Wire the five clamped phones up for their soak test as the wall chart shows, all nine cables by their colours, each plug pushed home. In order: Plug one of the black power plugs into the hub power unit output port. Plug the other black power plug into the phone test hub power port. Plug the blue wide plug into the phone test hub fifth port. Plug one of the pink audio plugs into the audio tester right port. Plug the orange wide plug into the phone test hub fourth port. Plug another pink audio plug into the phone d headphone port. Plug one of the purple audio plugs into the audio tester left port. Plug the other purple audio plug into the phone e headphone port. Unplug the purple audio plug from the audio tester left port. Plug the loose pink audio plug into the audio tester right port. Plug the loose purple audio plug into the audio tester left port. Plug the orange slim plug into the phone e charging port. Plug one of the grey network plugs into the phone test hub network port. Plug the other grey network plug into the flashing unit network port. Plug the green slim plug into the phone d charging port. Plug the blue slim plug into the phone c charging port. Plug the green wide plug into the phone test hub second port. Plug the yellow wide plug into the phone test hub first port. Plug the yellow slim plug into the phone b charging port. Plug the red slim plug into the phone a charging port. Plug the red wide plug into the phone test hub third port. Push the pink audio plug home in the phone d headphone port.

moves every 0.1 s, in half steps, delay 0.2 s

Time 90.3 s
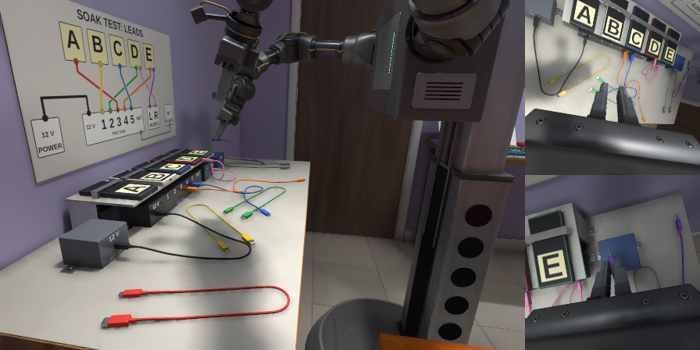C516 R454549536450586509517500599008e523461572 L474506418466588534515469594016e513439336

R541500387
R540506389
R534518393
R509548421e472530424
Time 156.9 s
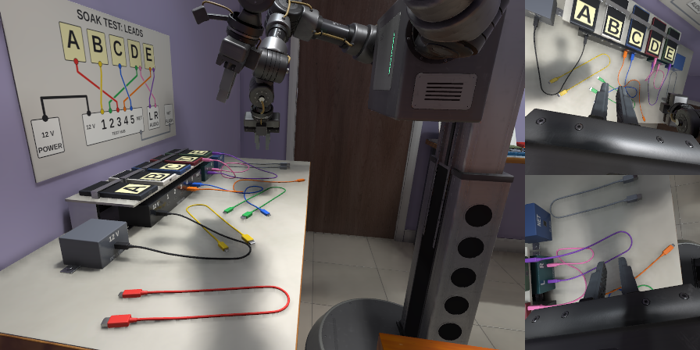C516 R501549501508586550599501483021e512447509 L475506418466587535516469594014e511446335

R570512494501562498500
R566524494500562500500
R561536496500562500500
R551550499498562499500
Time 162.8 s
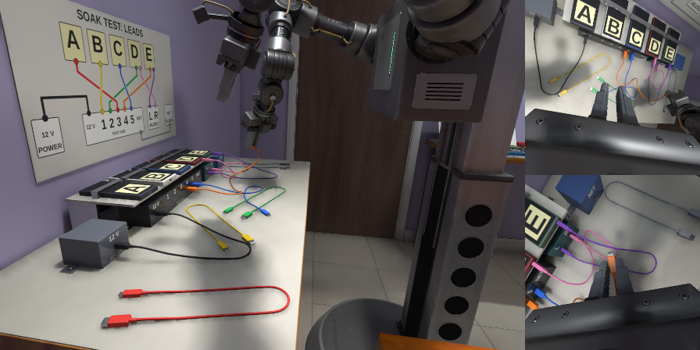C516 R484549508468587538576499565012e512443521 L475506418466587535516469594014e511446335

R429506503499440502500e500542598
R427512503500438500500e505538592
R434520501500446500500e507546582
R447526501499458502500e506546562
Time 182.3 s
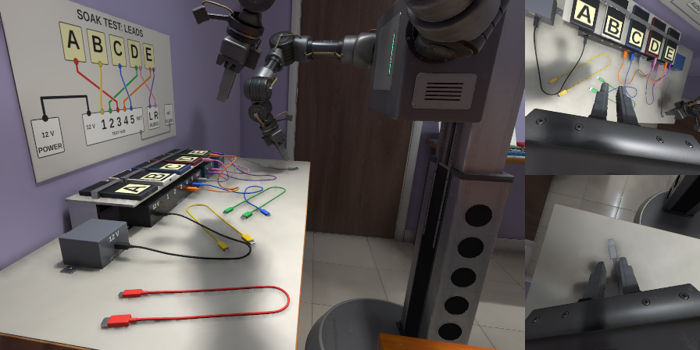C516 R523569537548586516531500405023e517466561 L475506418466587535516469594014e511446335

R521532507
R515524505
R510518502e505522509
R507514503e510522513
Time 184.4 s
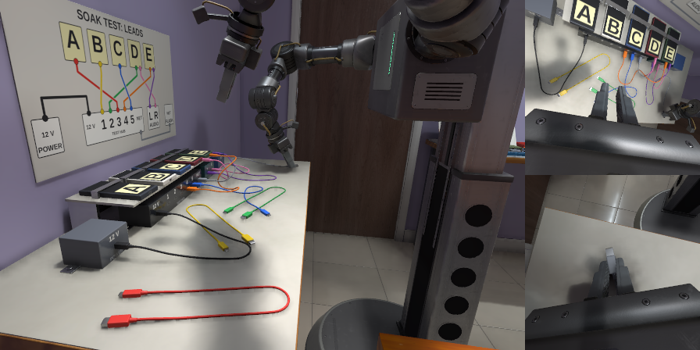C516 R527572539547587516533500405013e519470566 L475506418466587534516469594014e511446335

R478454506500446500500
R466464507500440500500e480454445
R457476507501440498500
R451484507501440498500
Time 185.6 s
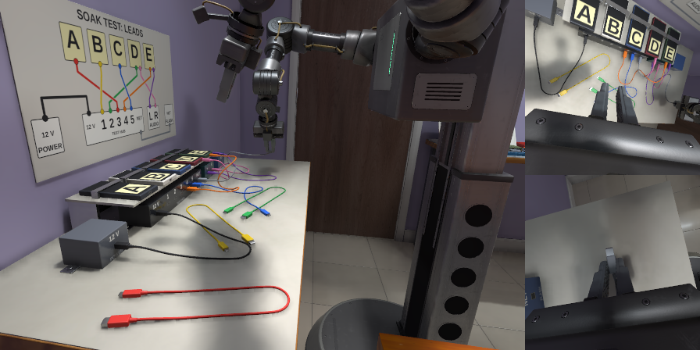C516 R503561543504586550600500493013e512454545 L475506418466587534516469594014e511446335

R452500500499442502500
R450500500500440500500e507500525
R450500500500440500500e510504537
R452500499500442500500e513518554
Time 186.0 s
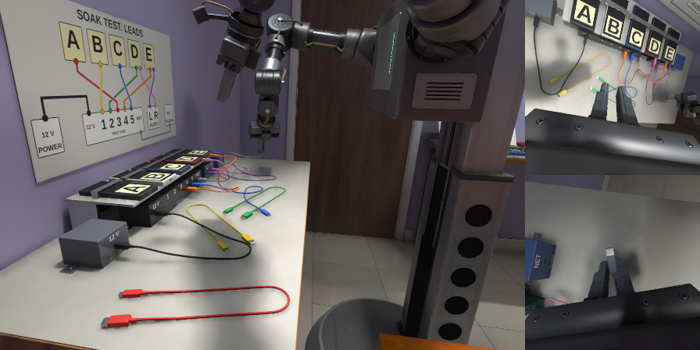C516 R493561543484587547594500534013e513453546 L475506418466587535516469594014e511446335

R451500498499442502500e518524567
R451504498499440502500e524536579
R451508498499440502500e531542584
R451514496500440500500e538550587
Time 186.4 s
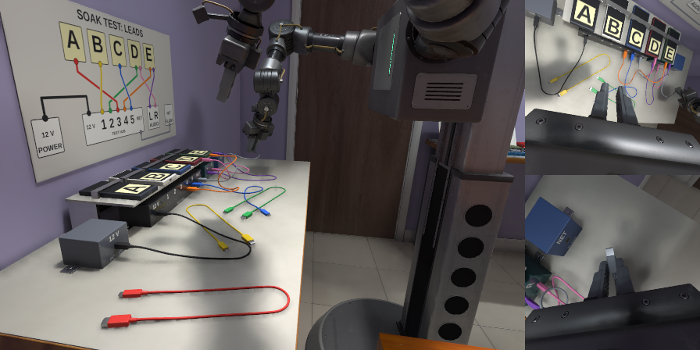C516 R483561542466587537573500568013e516457558 L475506418466587535516469594014e511446335

R453518497498440499500e540548583
R455526498498440499500e538538572
R462532496499444502500
R469536495499452502500
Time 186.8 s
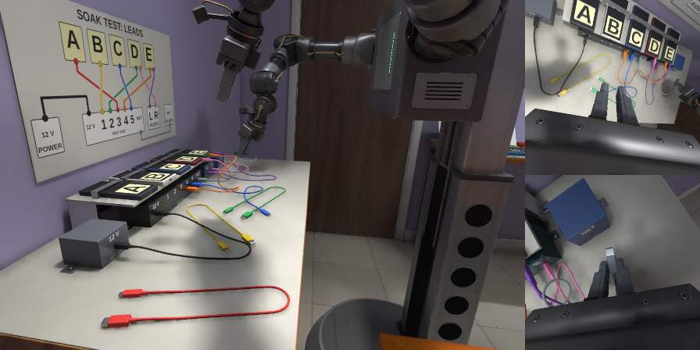C516 R473565541454587518536499593013e523466573 L475506418466587534516469594014e511446335

R479534497499468502500e522538534
R487530499498484499500e517542521
R493522501
hold
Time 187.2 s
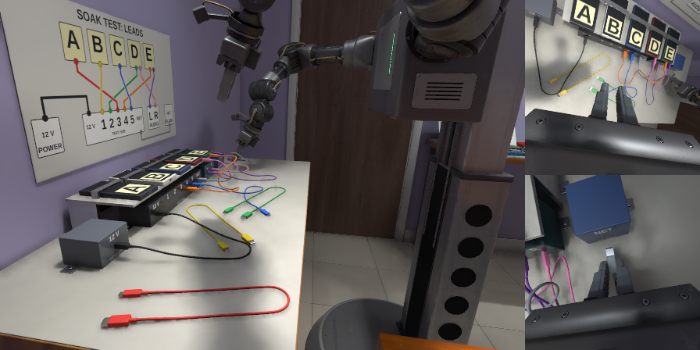C516 R469571541451587509518499598013e528473579 L475506418466587534516469594014e511446335

R499504497499500502500
R501500498
hold
hold
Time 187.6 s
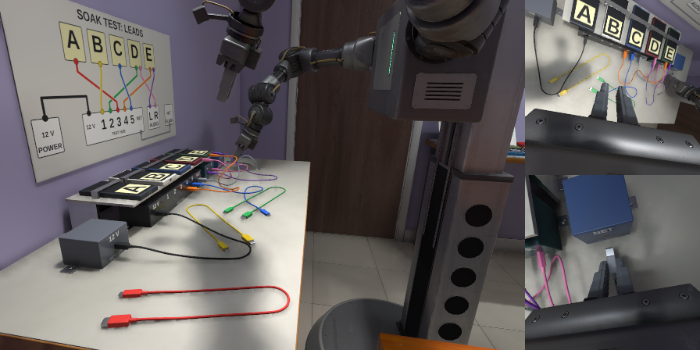C516 R469573541450586508517500599013e528475580 L475506418466587534516469594014e511446335

hold
hold
R498500499
R487500501
R478500501
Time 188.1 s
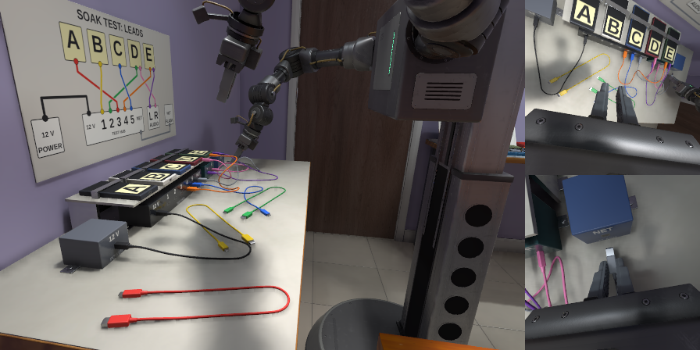C516 R469572541451586508517500599013e528475580 L475506418466587534516469594014e511446335

R475498502
R479498504
R483498503
R488500503
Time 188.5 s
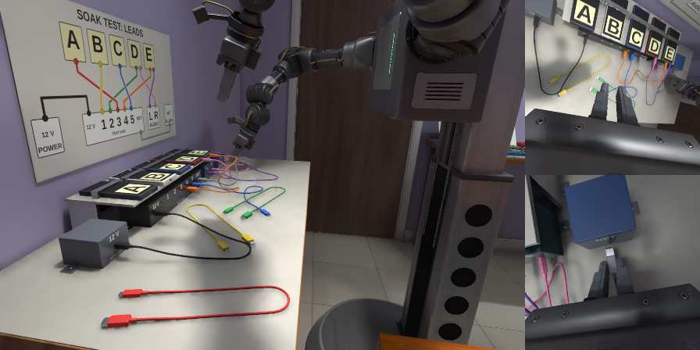C516 R465572542451587508517500599013e527475578 L475506418466587534516469594014e511446335

R488500503
R488500503
R486500502
R483500503
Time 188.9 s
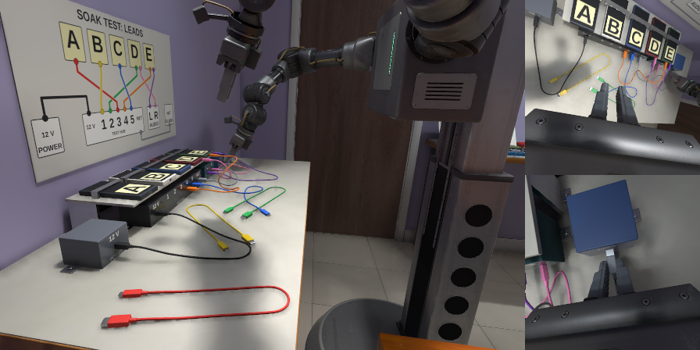C516 R462572542451587508517500599013e526475578 L475506418466587534516469594014e511446335

R481500503
R479500504
R478500506
R479500504
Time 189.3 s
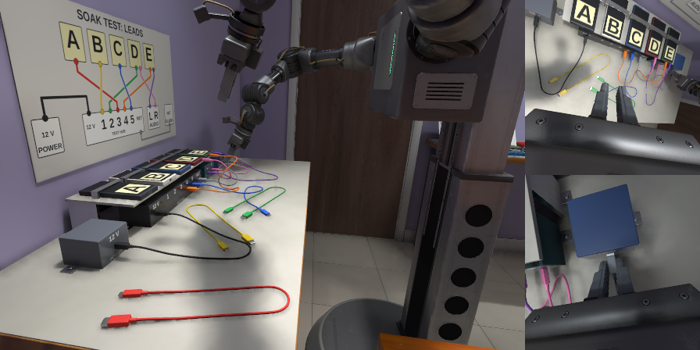C516 R460572542451587508517500599013e526475577 L476505418466587535516469594014e511446335

R478500506
R478500506501502503500
hold
hold
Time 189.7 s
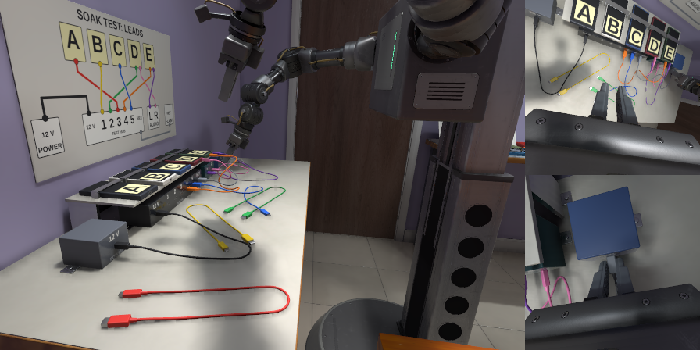C516 R460572543452587508517500599013e525476576 L476505418465587535516469594014e511446335

hold
R488500501
R497500501500502504510
R500500500500500504506
hold
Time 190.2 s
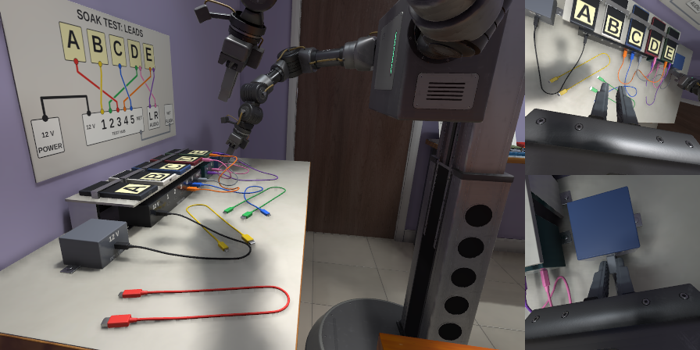C516 R460572542452588509517500599013e525475576 L476505418466587534516469594014e511446335

hold
R503498499
R509486500
R516470498
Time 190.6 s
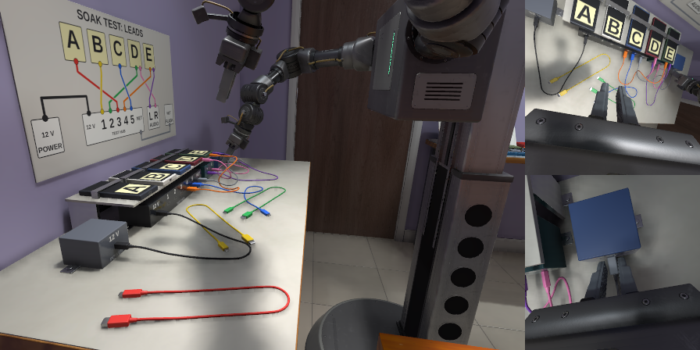C516 R460572542451587509517500599019e526475577 L475506418466587534516469594014e511446335

R525446489500496500500e505456513
R530428476500490500503
R527416455500480500500
R518418434500472500500
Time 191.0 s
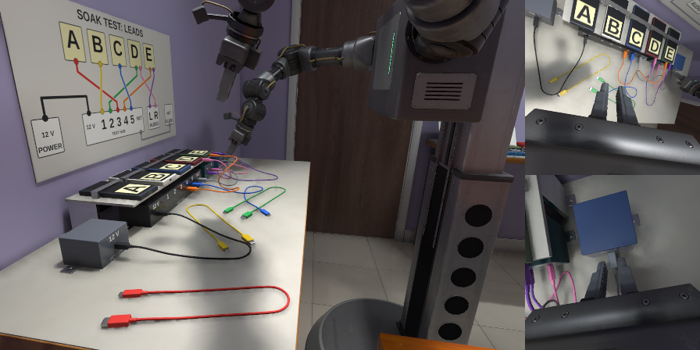C516 R463565541451587508515500599019e527468579 L475506418466587534516469594014e511446335

R514438408500466500500
R516464389501464498500
R518484381501462498500e465484445
R518494377500462500500e463492440
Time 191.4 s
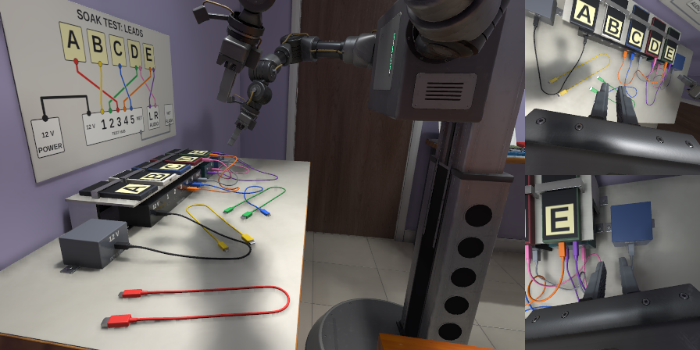C516 R468551526450586498495500600022e525460576 L475506418466587534516469594014e511446335

R520500375498460499500e464500438
R519500377498460499500
R519500377500458500500
R520500375500460500500
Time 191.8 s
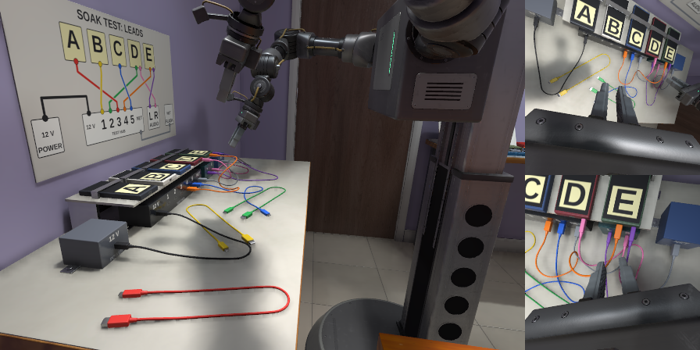C516 R471549502453587485469500595022e518459563 L475506418466587534516469594014e511446335

R520500375500460500500
R521498378498460499500e475504428
R520498380498460499500e479500425
R522502381499462502500
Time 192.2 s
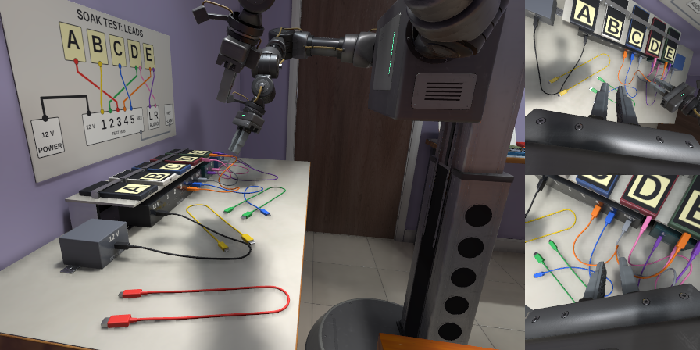C516 R475549477459587473444499583022e512461549 L475506418466587534516469594014e511446335

R520512382499464502500
R514528388500464500500
R506554407498466499500
R501572433498470499500
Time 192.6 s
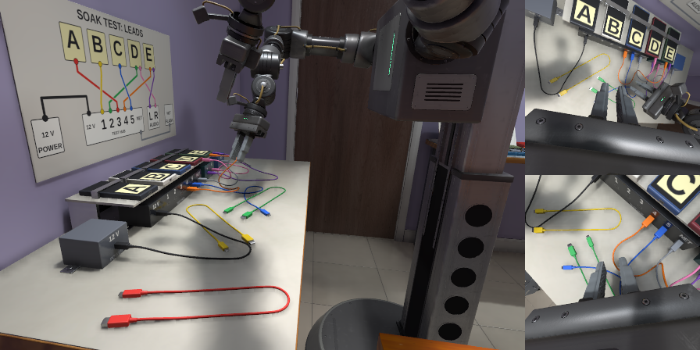C516 R479551453467587463424499565022e509464532 L475506418466587534516469594014e511446335

R497570462498480499500
R496554481499490502500
R496530494499496502500
hold
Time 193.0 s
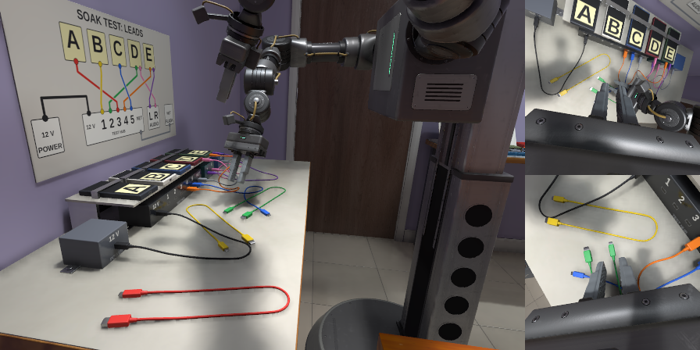C516 R479565440475587457414500550022e508475524 L475506418466587534516469594014e511446335

hold
hold
R496514494500504500500
R493528486500506500500
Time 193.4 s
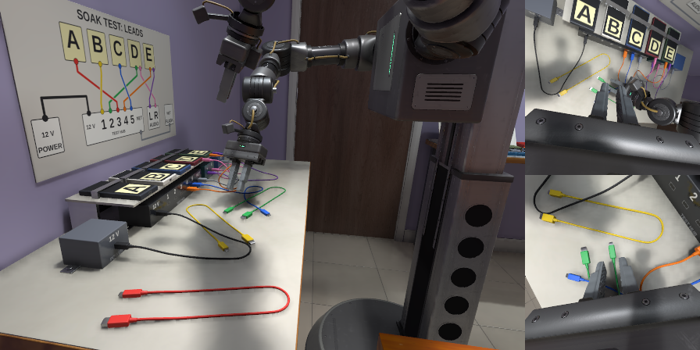C516 R479566440475587457413500550022e508476524 L475506418466587534516469594014e511446335

R490538478500506500500
R488538477500506500500
R491534481
R491524490
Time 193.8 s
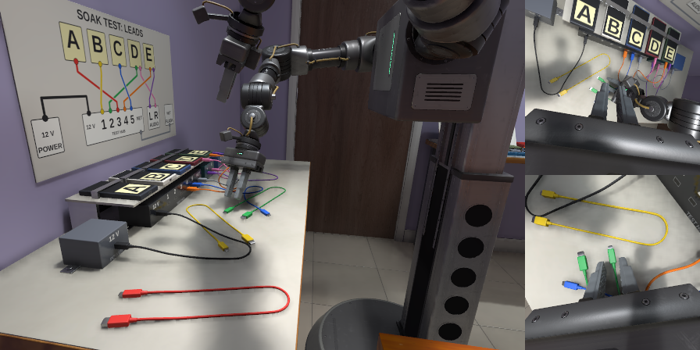C516 R477573436474587457415500553022e509482519 L475506418466587534516469594014e511446335

R494518493
R496514494
hold
hold
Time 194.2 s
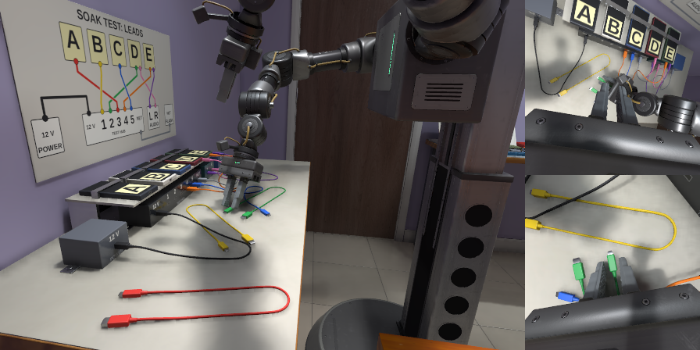C516 R476577435473587458415500553022e509485516 L475506418466587534516469594014e511446335

hold
R500500500500500500497
hold
hold
R500498500500500500497
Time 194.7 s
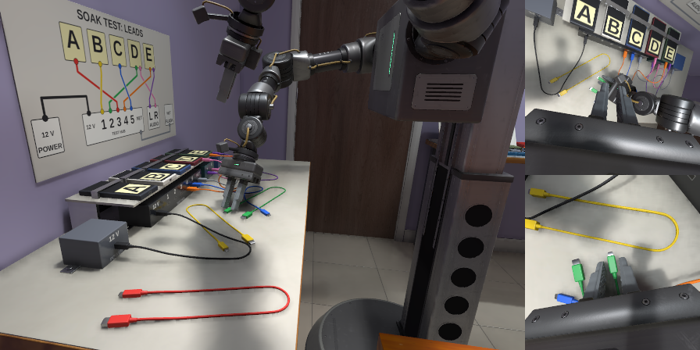C516 R476577434473587458415500553019e509486515 L475506418466587534516469594014e511446335

hold
R500498500500500500497
hold
R502500501500500500497
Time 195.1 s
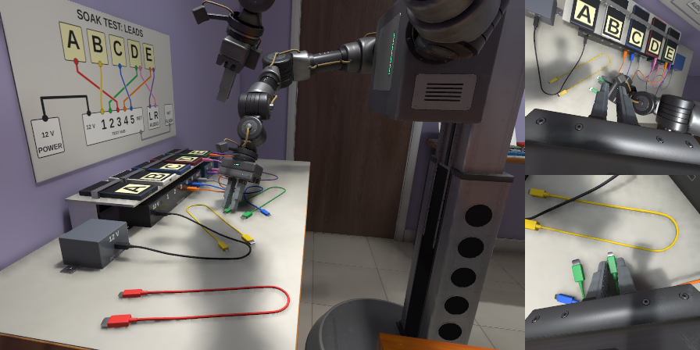C516 R476577434474587458415500553013e509485515 L475506418466587534516469594014e511446335

hold
R500500500500500500497
R500498500
R500490500
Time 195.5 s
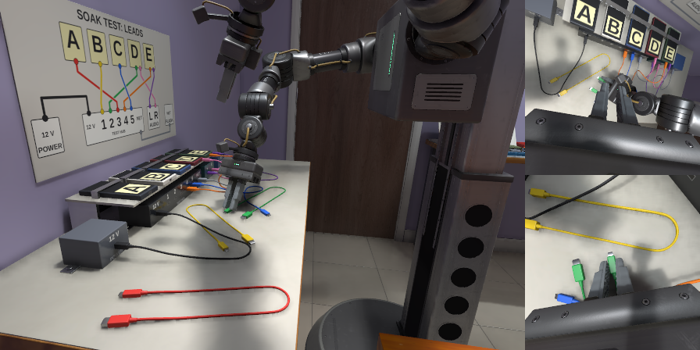C516 R476577434474587458415500553012e509485516 L475506418466587534516469594014e511446335

R499476502
R498454504500506500500e495462507
R498434505500516500500e494448508
R493410512500534500500e494436508
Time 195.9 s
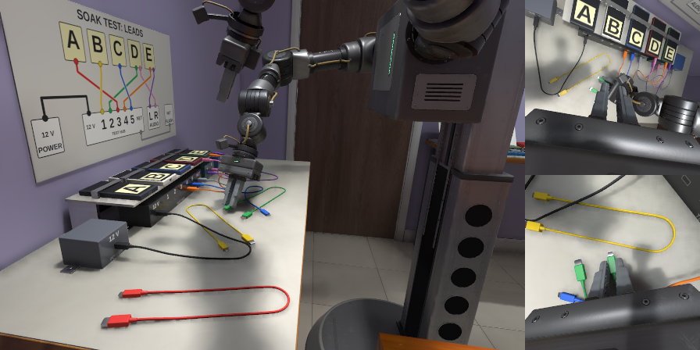C516 R476573434473587458416500554012e509482516 L475506418466587534516469594014e511446335

R489398524500548500500e496430505 Le500500500
R477406551500558500500
R470430578500562500500
R463462599500564500500
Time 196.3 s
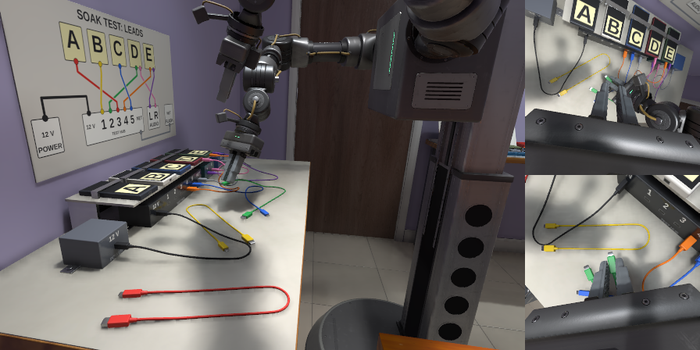C516 R473554440462587467436500577012e508469518 L475506418466587535516469594014e511446335

R458482610502564501500
R458498615503564499500
R459502613500562500500
R459508613500560500500
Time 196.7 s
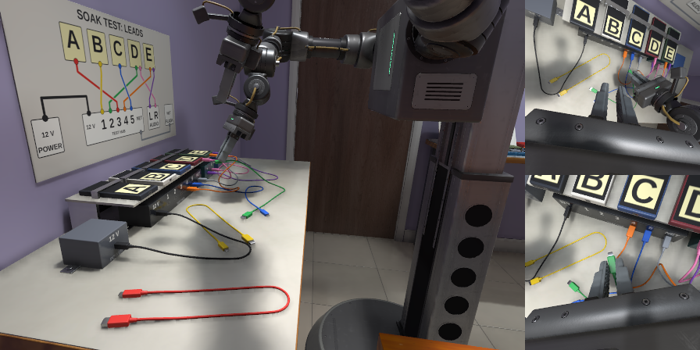C516 R466549460452587487474500597012e508465525 L475506418466587534516469594014e511446335

R462516606502556501500e503506519
R468524582503542499500
R475530550500528500500
R481530522
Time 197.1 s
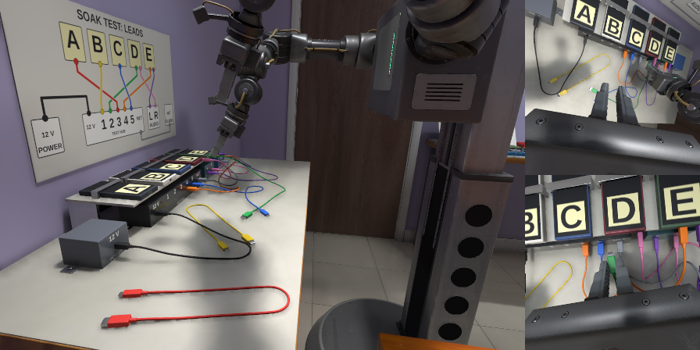C516 R458552481450587506511500599012e508467530 L475506418466587534516469594014e511446335

R487528510502504501500
R495516502
R500506500500500500500
hold
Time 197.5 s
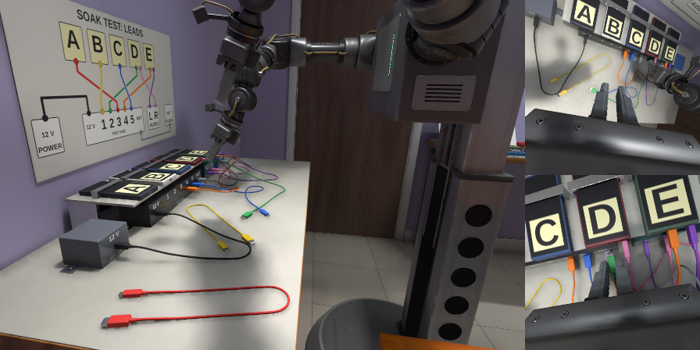C516 R455557484451587509517500599012e508471529 L475506418466587534516469594014e511446335

hold
R496498500500500500494
R491498500500500500494
R487498501500500500494
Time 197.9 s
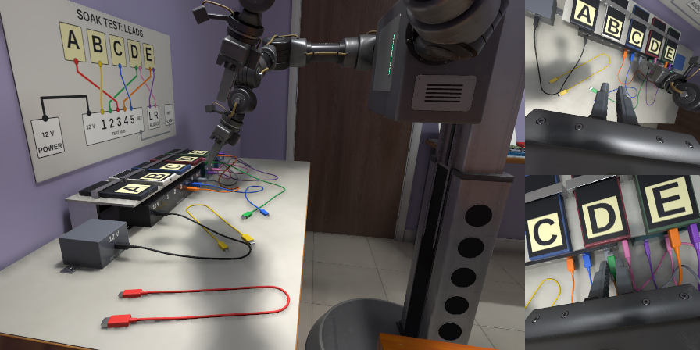C516 R455557484451587508517500599012e508471530 L475506418466587534516469594014e511446335

R487500501
R486500502
R483500503
R483498503
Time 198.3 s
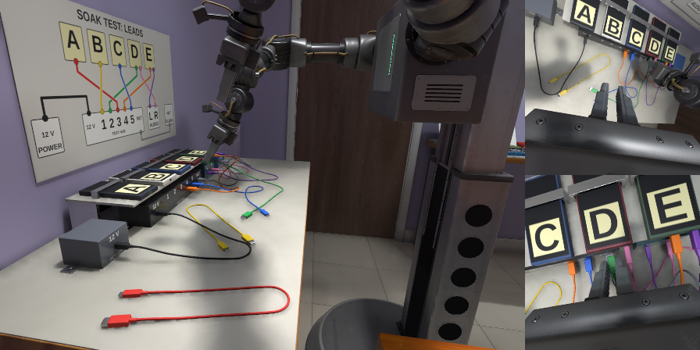C516 R452557484451587509517500599011e508471529 L475506418466587534516469594014e511446335

R483500503
R478500506
R473500506
hold
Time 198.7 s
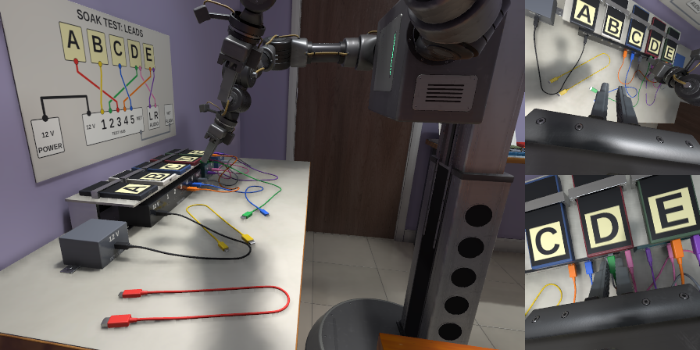C516 R451557484452587508517500599011e508471528 L476505418466587534516469594014e511446335

R481500504
hold
hold
R490500502
R497500501500500504510
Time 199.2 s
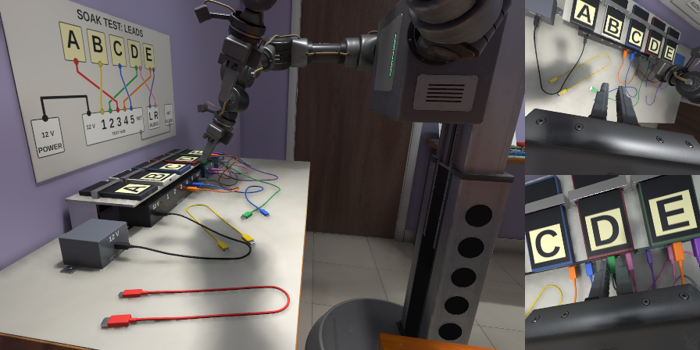C516 R450557485453588508517500599011e508471528 L476505418465587535516469594014e511446335

R499500502500500504506
hold
hold
hold
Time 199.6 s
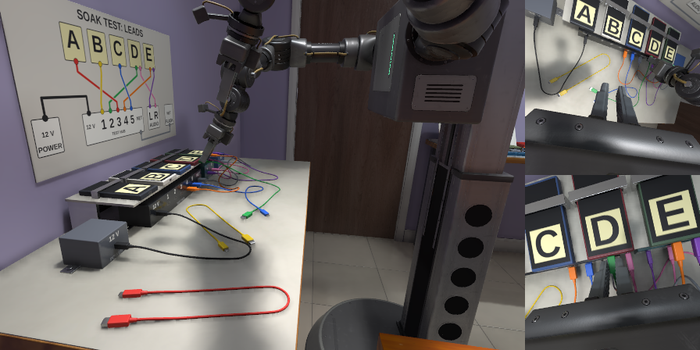C516 R450557485451587508517500599011e508471529 L475506418466587534516469594014e511446335

hold
R502498501 L499502502500498500507
R510486498 L503516508497482501500e484486521
R517472497 L507532514495466502500e473462551
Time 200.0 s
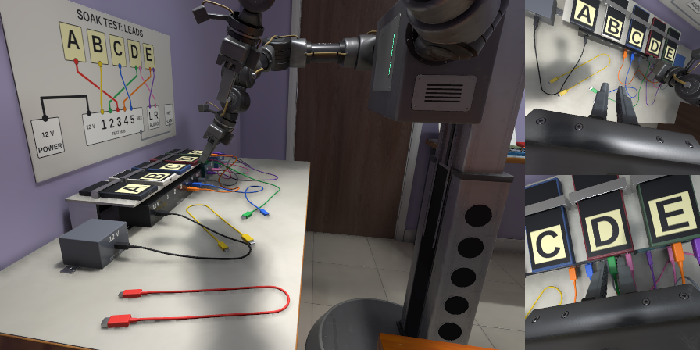C516 R450557485451587508517500599017e508471529 L475506418466587534516469594014e511446335

R524448495498500499500 L511544520493452501500e465436585
R529432500496500498500 L511548520493444501500e461426614
R528410506494500499500 L511550520492440503500e459424642
R529404519490500498500e514420548 L512548516492440503500e465434657
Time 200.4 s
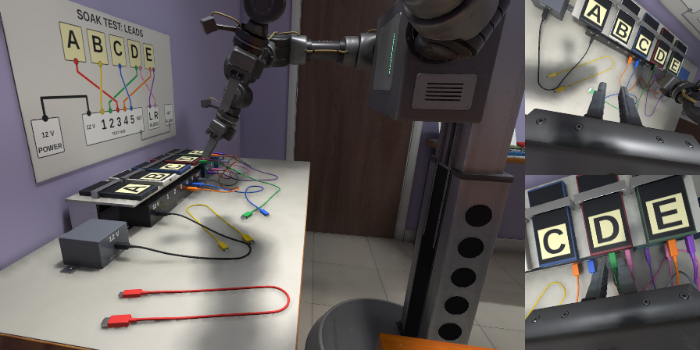C516 R453550484451587508517501599017e509465531 L476513421458588522492472596021e504436350

R538412543488500497500e525416572 L513546515491438500500e476444667
R550426564486498496500e534430600 L513544515492438499500e483466663
R561442580485498495500 L515544515492438499500
R563448585485498495500 L516544518493440497500e492504632
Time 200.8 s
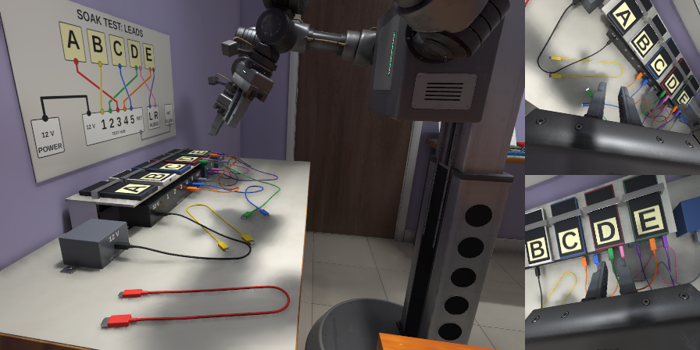C516 R460532489452587502517507598017e513450545 L479522424453588498454477586021e499425382

R564452583485498495500 L517544516493440497500e501508621
R563454580485500495500 L516542514493440497500e500522603
R565452581485500495500 L518542514493438495500e494538583
R565450581485498495500 L519542517494440493500e491546564
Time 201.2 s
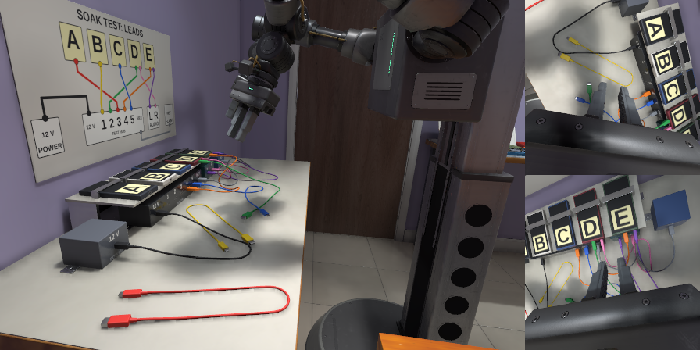C516 R473522506454588492516517597017e525445569 L482531427460588475423482561021e498427406

R564452583486498496500 L519544517494440493500e497540562
R562452582486498496500 L521544518496440494500e502536560
R558456576490500498500 L522544520496440494500e498544549
R550464564493500497500 L522544520497442492500e491554531
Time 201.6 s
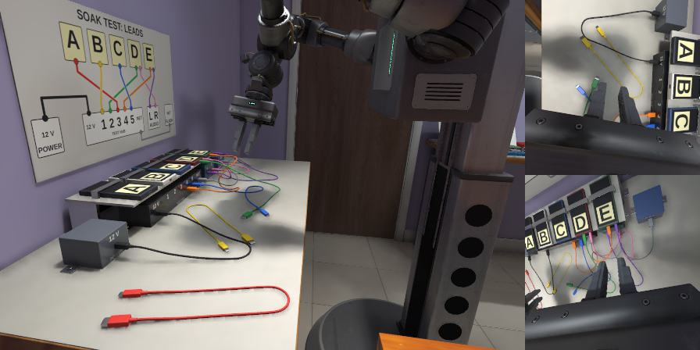C516 R485512522456588483516526595017e544443591 L485540430478588458404488524021e497435420

R529478537 L522546519499442493500e486562518
R510490513 L521548518499440493500e486560511
R500500500 L521550518500440491500
R498500499500500500500 L522552519501440492500
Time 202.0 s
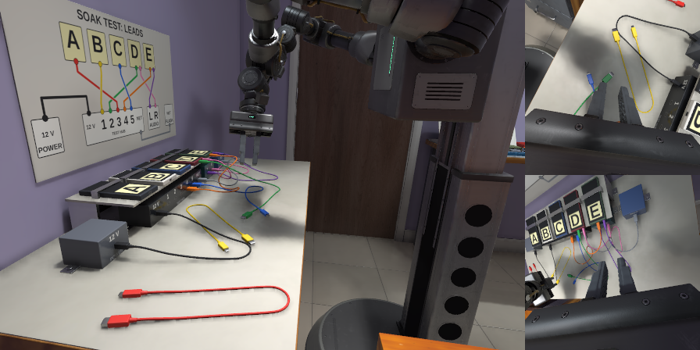C516 R494506533456587479516531594017e555443599 L490549435501588452402492483021e495447424

L526554516501442492500
L528554510501444492500
L523550502502458495500
L518540493501476498500
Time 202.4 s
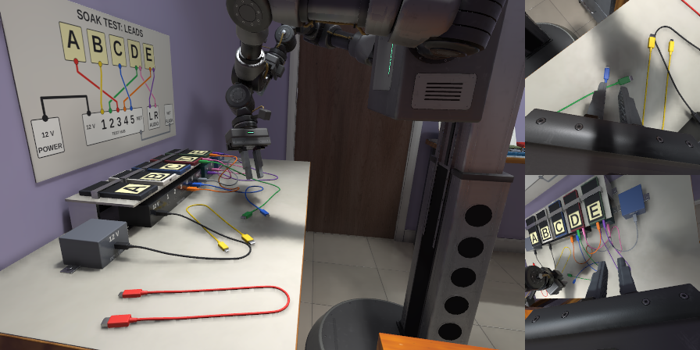C516 R494506533457588479516531594017e555443599 L494559438526587458417498445021e492461422

L510524493500490500500
hold
R502500501
hold
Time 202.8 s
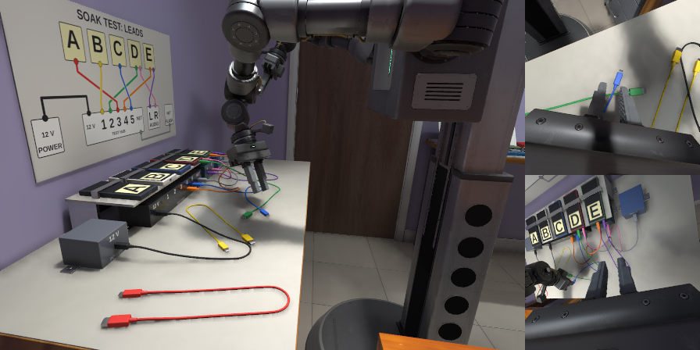C516 R493506533457588479516531594017e555443599 L498566438534586463427499432021e490466419

hold
hold
L501512487503510499500
L501526478503518499500
